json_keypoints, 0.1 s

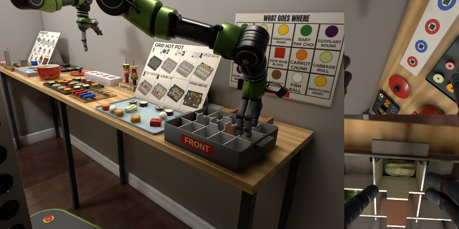R 257 -729 91, 0 0 -100, -99 11 0, 61, tips 0 -39 145, 12 39 147, -12 38 146. L 705 292 252, 53 10 -84, -84 -4 -54, 126, tips 0 75 145, 12 -74 147, -12 -74 147. Base. Camera -439 -850 369, 83 44 -35, 48 -88 1
{"right": {"points": [257.3, -728.2, 210.6, 297.2, -733.4, 90.5, 217.1, -724.2, 90.6], "thumb": [0.0, -39.3, 145.5], "index": [11.5, 38.7, 147.0], "middle": [-11.5, 38.2, 146.2]}, "left": {"points": [641.6, 280.2, 353.3, 644.0, 288.9, 213.1, 767.0, 295.4, 291.7], "thumb": [0.0, 75.2, 145.4], "index": [11.5, -74.1, 146.5], "middle": [-11.5, -74.1, 146.5]}, "base": [0.0, 0.0, 0.000]}

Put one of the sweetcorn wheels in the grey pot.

{"right": {"points": [263.0, -678.7, 231.4, 298.1, -682.7, 111.3, 227.3, -675.2, 111.5], "thumb": [0.0, -35.0, 145.5], "index": [11.5, 34.2, 146.1], "middle": [-11.5, 33.6, 146.2]}, "left": {"points": [641.6, 280.9, 353.2, 643.9, 289.5, 213.0, 766.9, 296.1, 291.6]}, "base": [0.1, 0.1, 0.000]}
